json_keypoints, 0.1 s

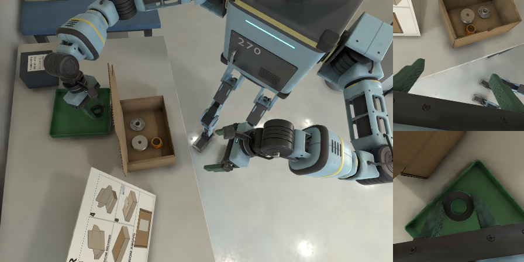R 565 -379 56, -5 32 -95, 98 20 1, 47. L 499 58 201, 16 -54 -82, -96 -28 0, 110. Base. Camera 805 96 859, -44 -15 -89, -56 82 13
{"right": {"points": [571.0, -417.4, 169.5, 532.0, -385.7, 55.5, 597.2, -372.5, 56.3]}, "left": {"points": [479.8, 122.8, 300.5, 436.6, 39.3, 201.6, 561.2, 76.2, 201.3]}, "base": [0.0, 0.0, 0.000]}

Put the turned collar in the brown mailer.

{"right": {"points": [571.1, -418.0, 200.6, 538.1, -385.0, 86.8, 590.9, -374.4, 87.3]}, "left": {"points": [479.8, 122.9, 300.1, 436.5, 39.3, 201.2, 561.2, 76.3, 200.9]}, "base": [-0.1, 0.0, 0.000]}
